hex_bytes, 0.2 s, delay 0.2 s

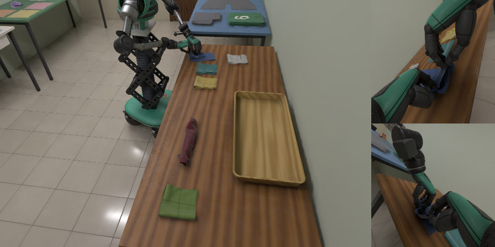R -8 836 1763, 45 86 23, 77 -50 39, 0, tips 15 44 121, 21 57 124, 4 57 124, -12 54 122, -28 55 109. L 44 882 1824, 16 97 -18, -63 24 74, 0, tips 16 -44 121, 22 -58 125, 4 -57 124, -12 -55 122, -28 -56 109. Base. Camera 1680, -2 66 75, 100 3 0

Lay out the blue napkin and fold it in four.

800800800800800800FFF8008008008008008008008008008008008008008008008088217B68637F97E5FED800800800800800800800800800800800800800800800800800800
